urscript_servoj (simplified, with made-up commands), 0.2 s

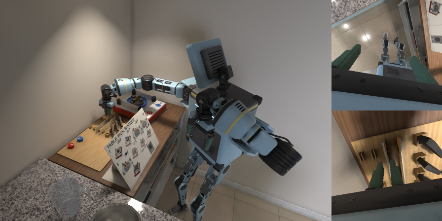R joints 94 64 -95 54 -86 80 134, 476 -625 972, 0 0 -100, -59 81 0, 16. L joints 133 41 -84 112 125 -105 78, 326 165 1287, 0 0 -100, 0 -100 0, 110. Torso joints 507. Base. Camera 834 579 1825, -51 -67 -54, -83 55 10
right: servoj([1.6443, 1.1255, -1.6498, 0.9470, -1.5083, 1.4026, 2.3318])
right: rq_move(219)
left: servoj([2.3285, 0.7123, -1.4631, 1.9619, 2.1803, -1.8258, 1.3546])
left: rq_move(0)
set_torso([0.507])
set_base([0.000, 0.000, 0.0000])

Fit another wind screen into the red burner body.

right: servoj([1.6438, 1.1250, -1.6502, 0.9477, -1.5086, 1.4041, 2.3338])
set_base([0.000, 0.000, 0.0001])
